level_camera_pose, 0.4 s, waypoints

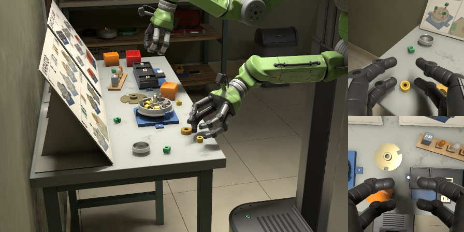R -80 464 1595, -33 94 -9, -26 0 97, 30, tips 18 -23 131, 18 23 131, -18 23 131, -18 -23 131. L 62 559 1190, -68 43 -60, -66 0 75, 28, tips 18 22 146, 18 -22 147, -18 -23 146, -18 22 146. Base. Camera 605, 0 40 91, 100 1 0
R480616649467594491474500597030t500500500i500500500m500500500r500500500 L516640548432543440434500575028t500500500i500500500m500500500r500500500 B500500500

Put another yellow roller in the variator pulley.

R480616649467594491474500597031 L516644547432543440433500575028r500501501
